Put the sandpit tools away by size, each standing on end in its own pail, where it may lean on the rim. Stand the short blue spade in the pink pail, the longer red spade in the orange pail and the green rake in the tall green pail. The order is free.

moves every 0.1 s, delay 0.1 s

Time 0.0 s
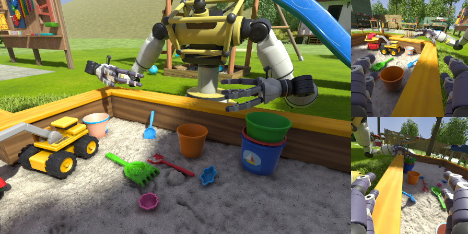C523 R428562540583513446449479417202t529383735i529616735m471616735r471384735e401592688 L566566476402515515514496599202t529617735i529383734m471383734r471617734e704598557

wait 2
R501499499
R502499498
R503498497500499501500
R503498497
R504497496499499501500
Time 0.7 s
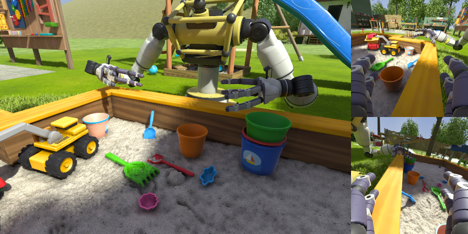C523 R429562539583513446450479416202t529383735i529616735m471616735r471384735e400592686 L566566476402515515514496599202t529617735i529383734m471383734r471617734e704598557

R506497494499499501500
R507495493499498502500e493496492
R508494492499498502500e490495491
R509493492499498502500e491495491
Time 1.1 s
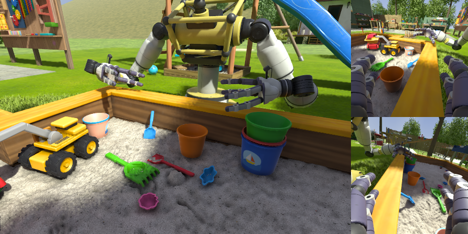C523 R431560537584514448452477415202t529383735i529616735m471616735r471384735e398591683 L566566476402515515514496599202t529617735i529383734m471383734r471617734e704598557

R510494491499498502500e492496489
R511491491499498503500e491495487
R511493490499497503500e490495487
R512492490498497503500e490494486
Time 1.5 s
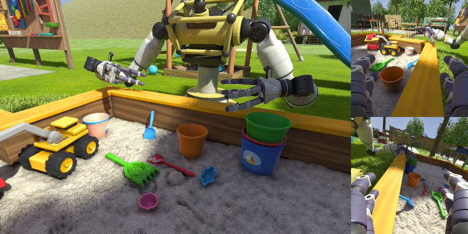C523 R436557533586517451456474414202t529383735i529616735m471616735r471384735e394589677 L566566476402515515514496599202t529617735i529383734m471383734r471617734e704598557

R512492489498497503500e490493486
R514492489499497504500e489493485
R514491489499497504500e488492484
R514491489498497504500e488491485
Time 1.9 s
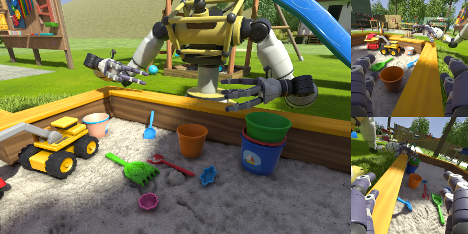C523 R442554528587521456462470412202t529383735i529616735m471616735r471384735e389586670 L566566476402515515515496599202t529617735i529383734m471383734r471617734e704598557

R515491489498497504500e488489485
R516491490498497505500e488489484
R516491490498497505500e487488483
R516491490498497505500e486486483
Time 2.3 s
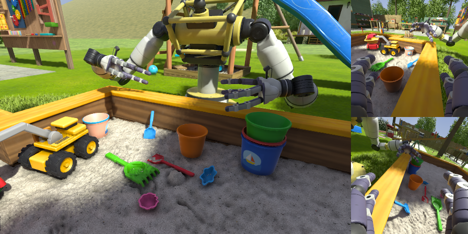C523 R448550524588525460469465411202t529383735i529616735m471616735r471384735e383581662 L566566476402515515515496599202t529617735i529383734m471383734r471617734e704598557

R516491490498497506500e486485483
R516491491498497506500e486484483
R516493492498497506500e486483484
R515494492498497506500e486482485
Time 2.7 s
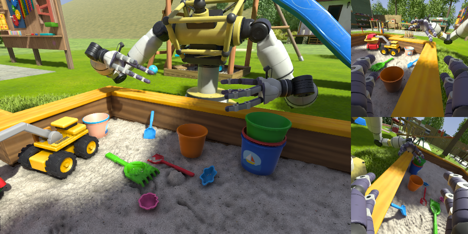C523 R455547520588532464477461411202t529383735i529616735m471616735r471384735e377574654 L566566476402515515515496599202t529617735i529383734m471383734r471617734e704598557

R515493492498498507500e486480484
R514493493498498507500e485479484
R513494494498497507500e485478485
R512496495498497507500e486477485
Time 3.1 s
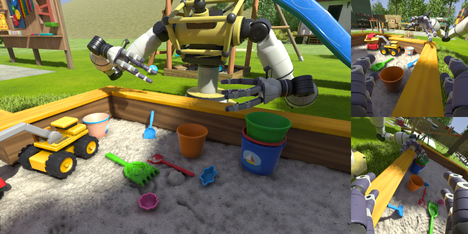C523 R462545517585540467485457411202t529383735i529616735m471616735r471384735e371565647 L566566476402515515514496599202t529617735i529383734m471383734r471617734e704598557

R511495495498498507500e487476486
R510497495498498507500e487475487
R509497495498498507500e487474488
R508498496499498508500e488474488
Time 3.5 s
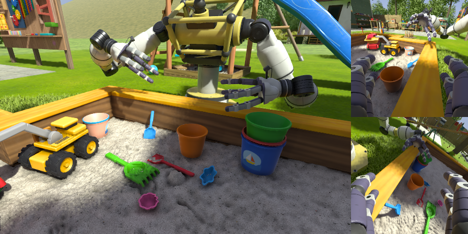C523 R466544514582548469494454412202t529383735i529616735m471616735r471384735e365555641 L566566476402515515515496599202t529617735i529383734m471383734r471617734e704598557

R507498496499499508500e488473489
R505499497498499508500e488473491
R504500497498499508500e488472492
R503500498498498507500e490472493
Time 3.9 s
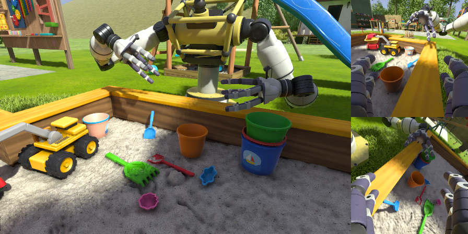C523 R469544513577557470502452412202t529383735i529616735m471616735r471384735e360543636 L566566476402515515514496599202t529617735i529383734m471383734r471617734e704598557

R501499498498499507500e491472494
R499501498499499507500e491473495
R499501498499500507500e491472495
R498501498499500507500e492472496
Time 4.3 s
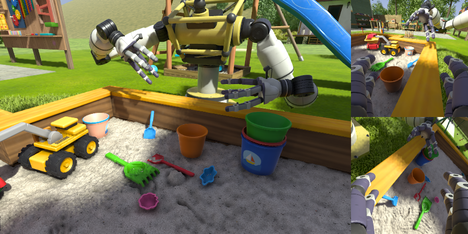C523 R469545512571564470508450414202t529383735i529616735m471616735r471384735e357532634 L566566476402515515514496599202t529617735i529383734m471383734r471617734e704598557

R496501499498500508500e493473497
R495501499498500507500e493472499
R494501499499500507500e494474498
R493500499499500507500e495475498
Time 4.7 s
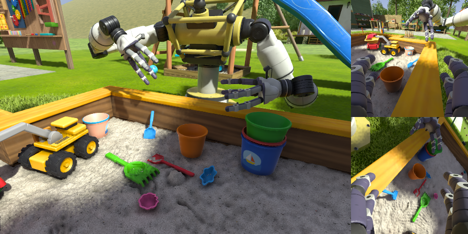C523 R467546511564570469514450415202t529383735i529616735m471616735r471384735e354521633 L566566476402515515514496599202t529617735i529383734m471383734r471617734e704598557

R493500499499500506500e495476500
R492501499499500506500e495476501
R492501499499501506500e496477501
R491500500499501506500e497478502
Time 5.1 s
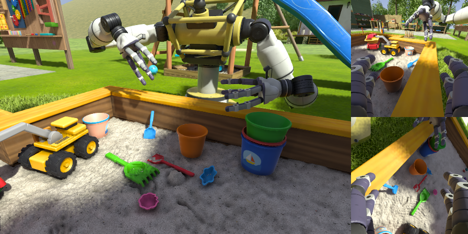C523 R464547510558575468518450415202t529383735i529616735m471616735r471384735e352511633 L566566476402515515514496599202t529617735i529383734m471383734r471617734e704598557

R491500500499501506500e497478503
R490501500499501505500e497480504
R491501500499501505500e497481504
R490500500499501505500e498482503
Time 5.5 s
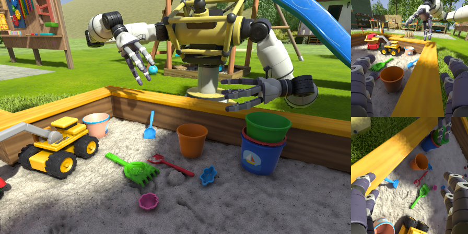C523 R459547510551579465521450416202t529383735i529616735m471616735r471384735e351503635 L566566476402515515514496599202t529617735i529383734m471383734r471617734e704598557

R491499500499501505500e499482502
R491500500500501504500e499484502
R491500501500501504500e499485503
R491499501e499487504
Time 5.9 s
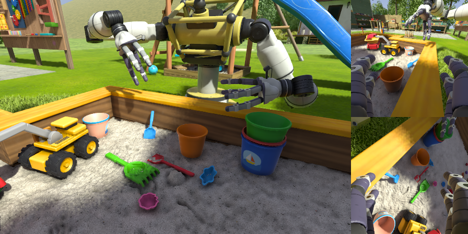C523 R455547510546581464523450416202t529383735i529616735m471616735r471384735e350496636 L566566476402515515514496599202t529617735i529383734m471383734r471617734e704598557

R492499500499500503500e499488504
R492500500499501503500e500488503
R494499500499501503500e500489503
R494499501500501503500e500490502
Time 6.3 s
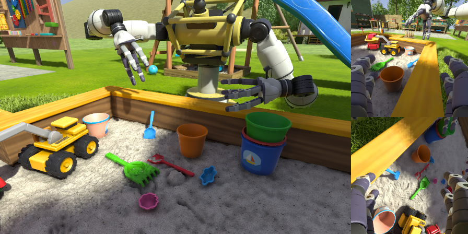C523 R452547510542583462524450417202t529383735i529616735m471616735r471384735e350491638 L566566476402515515514496599202t529617735i529383734m471383734r471617734e704598557

R494500501e500492502
R495500501500500502500e500494501
R496499500e500495501
R497500500500501501500e500495501
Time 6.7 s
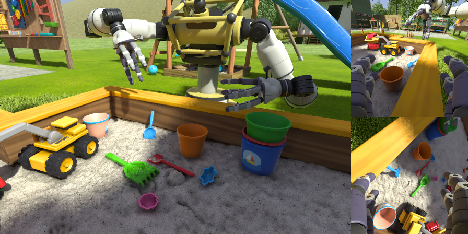C523 R449547511539584462525450417202t529383735i529616735m471616735r471384735e350488639 L566566476402515515514496599202t529617735i529383734m471383734r471617734e704598557

R497500500500501501500
hold
R499500500
hold
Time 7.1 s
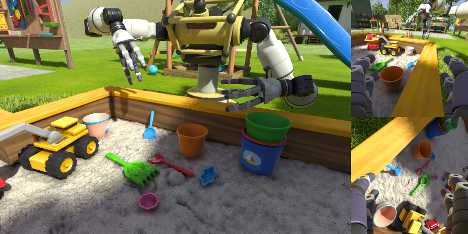C523 R448547511538584462525451417202t529383735i529616735m471616735r471384735e350487640 L566566476402515515514496599202t529617735i529383734m471383734r471617734e704598557

hold
R501502500500500501500t500501500i500499500m500499500r500501500
R504510497499499503500t500512500i500488500m500488500r500512500
R508519494498497505500
R510525493497495510500t500510499i500489499m500489499r500511499
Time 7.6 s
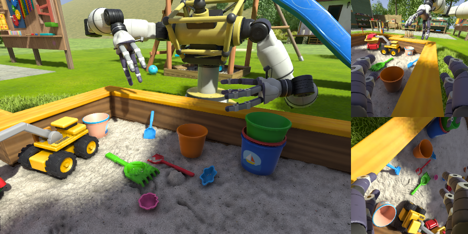C523 R450551509536585462528451418187t529394735i529606735m471606735r471394735e350488637 L566566476402515515514496599202t529617735i529383734m471383734r471617734e704598557

R510523493497493513500t500506499i500490499m500490499r500510499e507495471
R509519493498491515500t500505500i500489500m500489500r500511500e508491468
R509519493498490516500t500506500i500488500m500488500r500512500e510490465
R509521493500489516500t500508500i500487500m500487500r500513500
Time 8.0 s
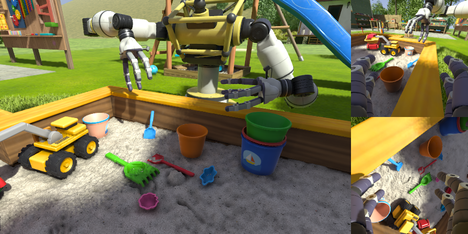C523 R453560506523590462548456424166t529401734i529593735m471593735r471407735e353486624 L566566476402515515515496599202t529617735i529383734m471383734r471617734e704598557

R510522493501489515500t500508500i500488500m500488500r500512500
R509521493503488514500t500508500i500488500m500488500r500512500
R510521492505487513500t500508500i500488500m500488500r500512500
R509522492507487512500t500509500i500488500m500488500r500512500
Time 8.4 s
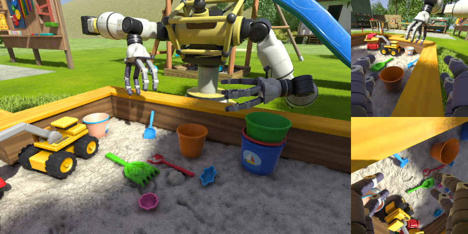C523 R456570503511595469569471434140t529412734i529578734m471578734r471422734e359485607 L566566476402515515515496599202t529617735i529383734m471383734r471617734e704598557

R509523493508487510500t500510500i500488500m500488500r500512500
R509523493509486509500t500510500i500488500m500488500r500512500e521497462
R508523493510486507500t500510500i500488500m500488500r500512500e522498463
R508520493510487505500t500510500i500488500m500488500r500512500
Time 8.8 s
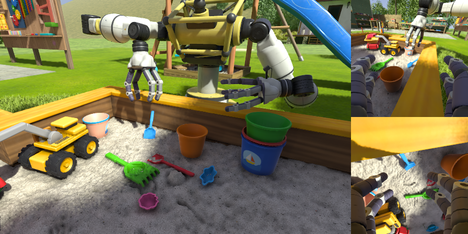C523 R460580501503599484585489448112t529425734i529563734m471563734r471437734e368484590 L566566476402515515515496599202t529617735i529383734m471383734r471617734e704598557

R507522494511487503500t500511500i500488500m500488500r500512500
R507521494512487502500t500512500i500488500m500488500r500512500
R506520495513487501500t500512500i500488500m500488500r500512500
R506521496513487499500t500512500i500488500m500488500r500512500
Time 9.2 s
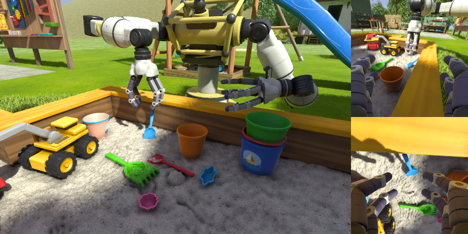C523 R462589499502600503594499465083t529440734i529548734m471548735r471452735e377488578 L566566476402515515515496599202t529617735i529383734m471383734r471617734e705598557

R505523498513488497500t500512500i500488500m500488500r500512500
R504526501513490496500t500512500i500488500m500488500r500512500e518517481
R504531506512490496500t500512500i500490500m500490500r500510500
R503534512507494498500t500512500i500495500m500495500r500505500
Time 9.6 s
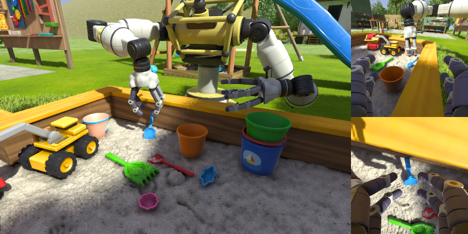C523 R465599501506597524598499481053t529455734i529534734m471534735r471466734e384496569 L566566476402515515515496599202t529617735i529383734m471383734r471617734e704597557

R503536517502498500500t500512500i500497500m500497500r500503500
R502529516t500501499i500497499m500497499r500503499
R501521511499500500500t500505498i500487497m500487497r500513497e496508504
R501513507t500502500i500498500m500498500r500502500
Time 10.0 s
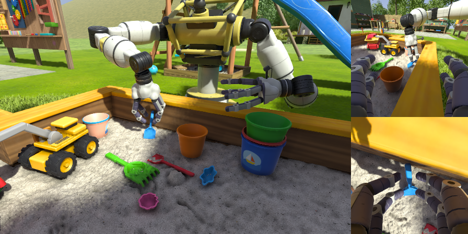C523 R466612507505596526599499483039t529464733i529528733m471528733r471472733e384503570 L566566476402515515514496599202t529617735i529383734m471383734r471617734e704598557

R500507503t500510498i500491497m500491497r500509497
Rt500501502i500506502m500506502r500494502
Rt500500501i500501500m500501500r500499500
Rt500499501i500507502m500507502r500493502
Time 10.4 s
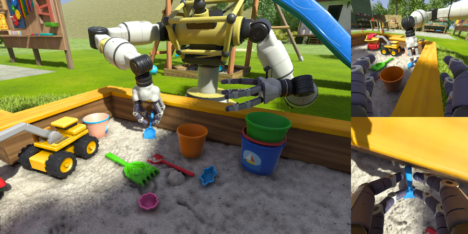C523 R466614508506596526599499483033t529469734i529527734m471527734r471473734e383504570 L566566476402515515514496599202t529617735i529383734m471383734r471617734e704598557

Rt500501500
Rt500499500i500502501m500502501r500498501
R501500500500500501500t500502499i500496499m500496499r500504499
R501500501t500504500i500498500m500498500r500502500
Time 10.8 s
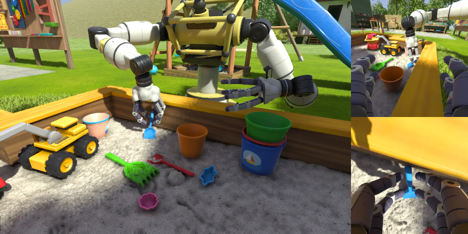C523 R466614508505596526599499483034t529469734i529529734m471529734r471471734e384504570 L566566476402515515514496599202t529617735i529383734m471383734r471617734e704598557

R501500501501500501500t500505499i500493498m500493498r500507498
Rt500502501i500500501m500500501r500500501
Rt500503499i500493498m500493498r500507498
Rt500498501i500502501m500502501r500498501
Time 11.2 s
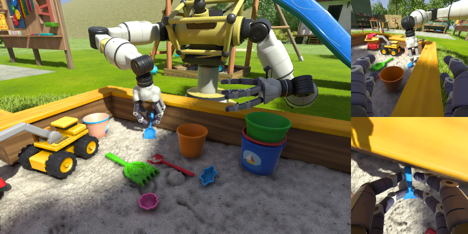C523 R466614508505596527599500483026t529474734i529525734m471525734r471475734e384504569 L566566476402515515514496599202t529617735i529383734m471383734r471617734e704598557

Rt500504501i500496501m500496501r500504501
Rt500500501i500501501m500501501r500499501
Rt500508498i500490497m500490497r500510497
Rt500506500i500496500m500495500r500504500
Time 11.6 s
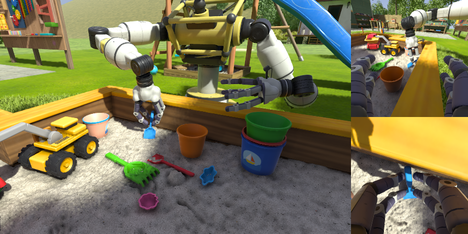C523 R466614508505596527599500483020t529476734i529521734m471522734r471479734e384504569 L566566476402515515514496599202t529617735i529383734m471383734r471617734e704598557

Rt500504500m500497501
Rt500498500i500504501m500499502r500501502
Rt500504498i500495498m500497499r500503499
R500501500t500513496i500484494m500486494r500514494
Rt500520493i500473489m500476489r500523489
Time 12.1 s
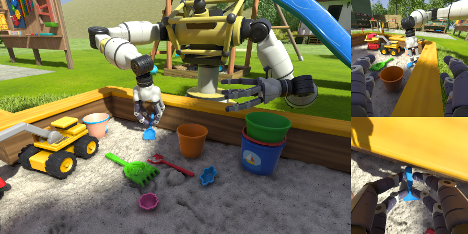C523 R466614508505596527599500483016t529479734i529521734m471516734r471483734e384504569 L566566476402515515514496599202t529617735i529383734m471383734r471617734e704598557

Rt500520492i500472488m500477489r500523489
Ri500471488r500519491
Ri500473489m500483492r500518492
Rt500518493i500474490m500484493r500516493
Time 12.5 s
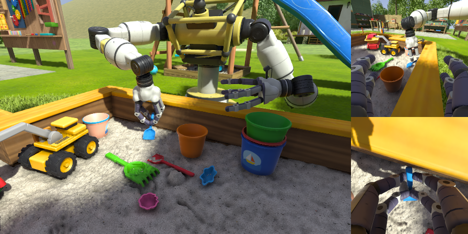C523 R466614508505596527599500483013t529481734i529519734m471510731r471490731e384504569 L566566476402515515514496599202t529617735i529383734m471383734r471617734e704598557

Rt500517493i500475490m500485493
Rt500516493i500476490r500515493
R500498499i500478490m500487494r500513494
R499491496t500515494i500478491m500488495r500512495
R498482491i500479491
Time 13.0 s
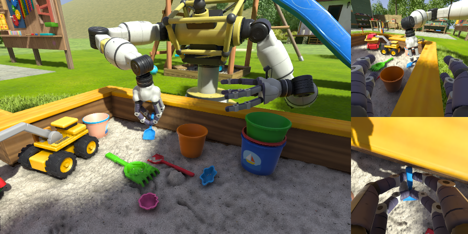C523 R466613507505596527599500483013t530481734i529519734m471510731r471490731e384503569 L566566476402515515514496599202t529617735i529383734m471383734r471617734e704598557

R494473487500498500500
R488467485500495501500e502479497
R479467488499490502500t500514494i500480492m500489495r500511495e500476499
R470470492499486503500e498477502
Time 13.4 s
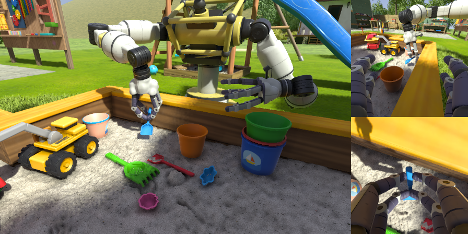C523 R460600502501597526600501491013t530481734i529519734m471510731r471489731e385495568 L566566476402515515514496599202t529617735i529383734m471383734r471617734e704598557

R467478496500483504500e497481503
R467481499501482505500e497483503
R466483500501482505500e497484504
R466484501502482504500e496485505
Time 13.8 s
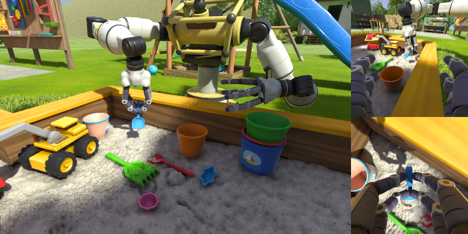C523 R446591501490596525599506516013t530481734i529519734m471510731r471489731e382488571 L566566476402515515514496599202t529617735i529383734m471383734r471617734e704598557

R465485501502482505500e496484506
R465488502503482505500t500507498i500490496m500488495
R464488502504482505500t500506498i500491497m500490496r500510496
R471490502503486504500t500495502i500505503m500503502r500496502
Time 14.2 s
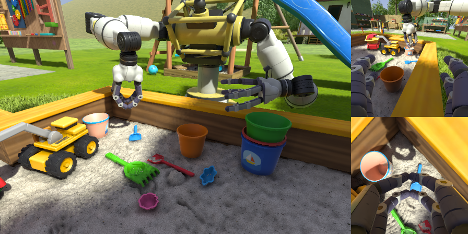C523 R430585502479595524590509542000t530489732i529510731m471510731r471489731e380483574 L566566476402515515514496599202t529617735i529383734m471383734r471617734e704598557

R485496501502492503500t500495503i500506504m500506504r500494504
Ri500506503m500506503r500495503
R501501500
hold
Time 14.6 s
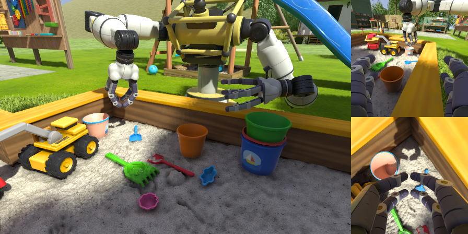C523 R426584502475594524587510548006t530484735i529516734m471516735r471484734e379482575 L566566476402515515514496599202t529617735i529383734m471383734r471617734e704598557

R500500500500500500500t500498500i500503500m500503500r500497500 L500500500
R504506502498501499500t500486500i500514500m500514500r500486500
R509515506495502498500m500513500
R513523510492504497500
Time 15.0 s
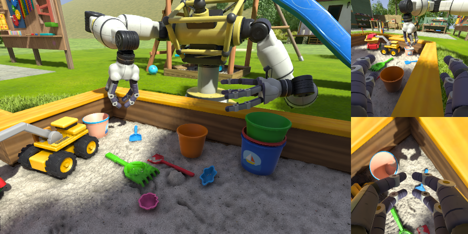C523 R428586503476595522588511547028t530473735i529526734m471526735r471474734e378483576 L566566476402515515514496599202t529617735i529383734m471383734r471617734e704598557

R515527511489507496500
R517531511490510494500e483518520
R518538513493513492500e486524518
R517542511500514492500e494528508
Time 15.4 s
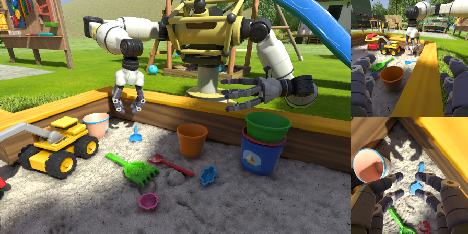C523 R436600507485598512594511533034t530470735i529530735m471530735r471470734e372491583 L566566476402515515514496599202t529617735i529383734m471383734r471617734e704598557

R514542507506514493500e504530495
R509540503509511495500e510528488
R505539502509508496500e512526487
R502532501505504498500
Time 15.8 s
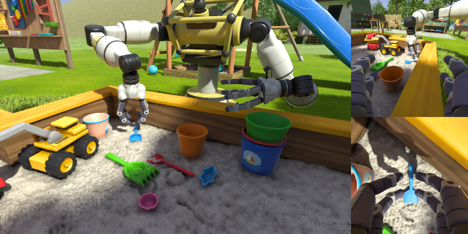C523 R440617510495597525599501517034t530470735i529530735m471530735r471470734e376503579 L566566476402515515514496599202t529617735i529383734m471383734r471617734e704598557

R501526500
R500521500
R500516500
R500512501
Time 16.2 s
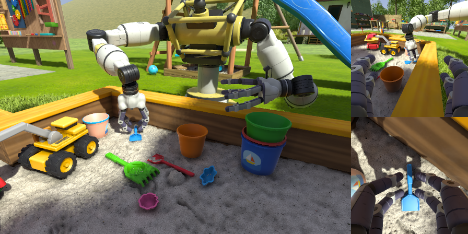C523 R441627510496596526599500516034t530470735i529530735m471530735r471470734e378509578 L566566476402515515514496599202t529617735i529383734m471383734r471617734e704598557

R500510500
R501507496
R502503489
R503503482e512500486
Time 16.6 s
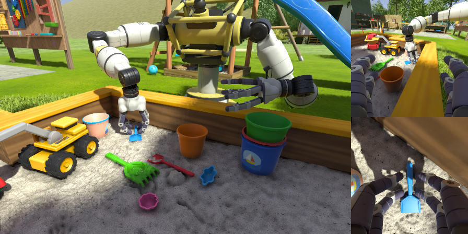C523 R441629508496597526599500516034t530470735i529530735m471529734r471471734e379511577 L566566476402515515514496599202t529617735i529383734m471383734r471617734e704597557

R504502476
R505502475m500502501r500499501
R505502476
R504502480
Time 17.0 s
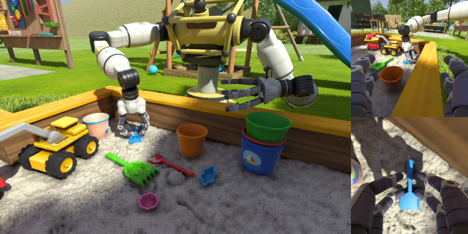C523 R443629498496596526599500516034t530470735i529530735m471529734r471471734e385511570 L566566476402515515514496599202t529617735i529383734m471383734r471617734e704597557

R502502485t500498500i500502500m500504501r500496501
R500500494497500500500m500505501r500495501
R499497503494500500500m500505501
R497494512491500499500m500504501r500496501
